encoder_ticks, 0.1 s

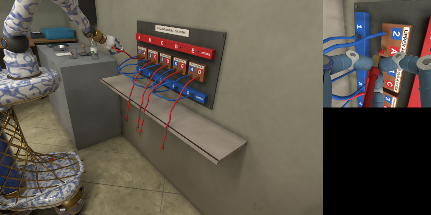R joints 63 36 62 128 7 -22 -9, 618 -29 1056, 85 16 -51, 52 -44 73, 11, tips 0 -15 131, 10 6 131, -12 6 131. Torso joints 575. Base. Camera 14 -1224 1314, 56 69 -46, 79 -61 4
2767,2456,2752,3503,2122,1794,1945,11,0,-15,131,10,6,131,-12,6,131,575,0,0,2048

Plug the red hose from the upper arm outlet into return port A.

2770,2508,2786,3481,2143,1731,1967,0,0,-3,123,-3,-3,120,5,-4,116,575,0,0,2048
